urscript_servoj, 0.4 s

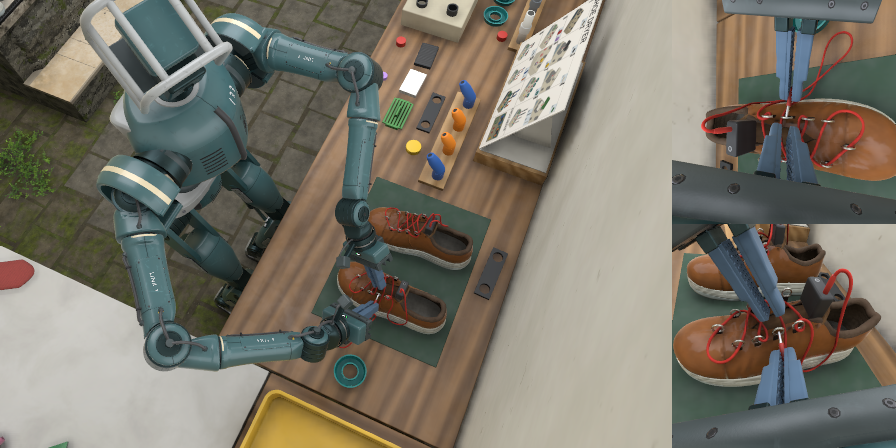R joints 76 51 -99 85 -37 30 -101, 561 -152 88, 34 77 -54, 91 -13 38, 4. L joints 102 2 -122 83 -109 38 -9, 554 -97 115, 49 -33 -81, -80 19 -56, 8. Torso joints 396. Base. Camera 676 -530 1392, -20 38 -90, 90 43 -2
servoj([1.3224, 0.8930, -1.7352, 1.4768, -0.6516, 0.5170, -1.7695]) # right
rq_move(247) # right
servoj([1.7824, 0.0293, -2.1243, 1.4443, -1.9055, 0.6613, -0.1532]) # left
rq_move(237) # left
set_torso([0.396])
set_base([0.000, 0.000, 0.0000])

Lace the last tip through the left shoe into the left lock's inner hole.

servoj([1.3338, 0.8744, -1.7442, 1.4926, -0.6608, 0.4915, -1.7357]) # right
rq_move(255) # right
servoj([1.7126, 0.0008, -2.0438, 1.2577, -1.5648, 0.7557, -0.4450]) # left
rq_move(234) # left
set_base([0.000, 0.000, 0.0001])
